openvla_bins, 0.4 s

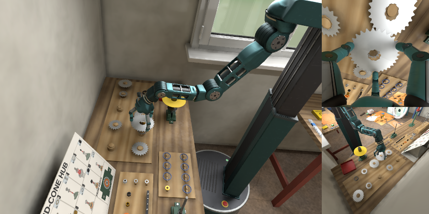R -97 78 1141, -11 75 65, 99 16 -1, 109, tips 0 -65 153, 54 31 153, -53 31 153. Base. Camera 914, 11 -74 -66

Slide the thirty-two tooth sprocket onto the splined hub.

128 129 127 128 128 128 163 128 128 128 128 128 128 128 128 128 121 128 125
